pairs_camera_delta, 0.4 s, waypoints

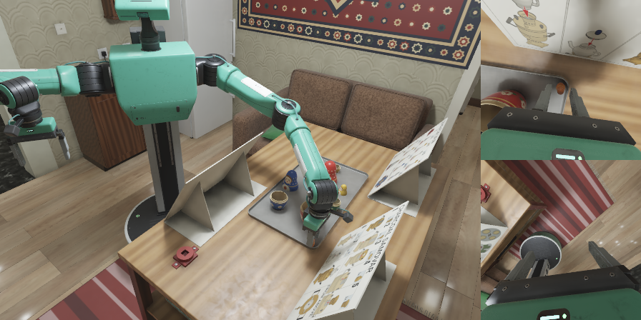R -588 -6 934, -2 83 56, -95 16 -26, 110. L 250 270 1070, -1 83 56, -62 43 -65, 37. Base. Camera 860, 2 -83 -56

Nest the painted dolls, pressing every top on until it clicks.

R: position x=+0 y=+0 z=+0 rotation rx=-0.1 ry=+0.0 rz=+0.0 | L: position x=+0 y=+0 z=+0 rotation rx=-0.1 ry=+0.0 rz=+0.0 grip=-37 | base forward=+0 left=+0 turn_left=+0.0
